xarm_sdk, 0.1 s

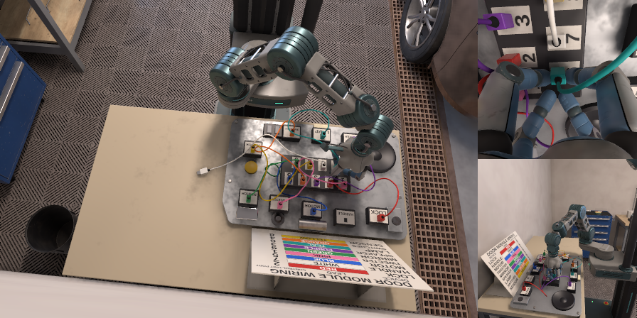R 415 315 69, 0 -1 -100, -68 73 0, 19, tips 0 -23 156, 25 0 157, 0 15 153, -15 0 153. Base. Camera 830 6 1074, -38 -3 -93, -11 99 1
arm.set_servo_cartesian([415.3, 314.8, 68.8, -179.8, -0.5, -137.2])
arm.set_gripper_position(103)
arm.move_thumb(0.0, -22.9, 156.2)
arm.move_index(25.4, 0.0, 157.0)
arm.move_middle(0.0, 15.5, 152.9)
arm.move_ring(-15.3, 0.0, 153.1)
base.move(0.0, 0.0, 0.0)

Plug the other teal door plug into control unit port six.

arm.set_servo_cartesian([416.8, 314.0, 70.4, -179.7, -0.4, -137.3])
arm.set_gripper_position(219)
arm.move_thumb(0.0, -31.2, 157.7)
arm.move_index(29.6, 0.0, 157.0)
arm.move_middle(0.0, 29.5, 157.3)
arm.move_ring(-29.4, 0.0, 157.4)
base.move(0.1, 0.1, 0.0)
